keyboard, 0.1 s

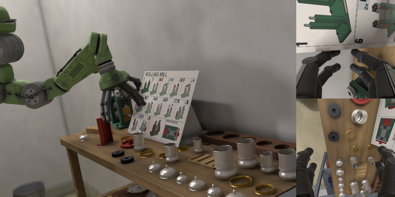R -130 247 1330, 20 98 -5, 84 -14 52, 126, tips 18 -74 147, 18 74 147, -18 74 147, -18 -74 147. L -98 261 1803, 61 71 36, -61 71 -36, 21, tips 19 18 147, 18 -19 147, -18 -18 147, -18 18 147. Base. Camera 430, -3 16 99, 98 17 0

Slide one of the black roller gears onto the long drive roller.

L> a6 r7 s2 thumb 0 2 0 index 0 -1 -1 middle 0 -2 0 ring 0 1 0
